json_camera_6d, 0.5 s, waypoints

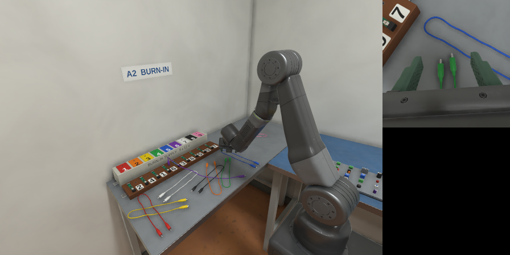R 220 132 1013, 15 46 87, 98 6 -21, 70. Base. Camera 1406, -7 -92 -39
{"arm": {"position": [0.220, 0.132, 1.013], "rotation": [0.149, -0.884, 0.443, 0.977, 0.062, -0.206], "gripper": 0.070}, "base": [0.000, 0.000, 0.000]}

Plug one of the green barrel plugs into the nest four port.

{"arm": {"position": [0.228, 0.144, 1.020], "rotation": [0.102, -0.892, 0.441, 0.980, 0.014, -0.198], "gripper": 0.070}, "base": [0.000, 0.000, 0.000]}
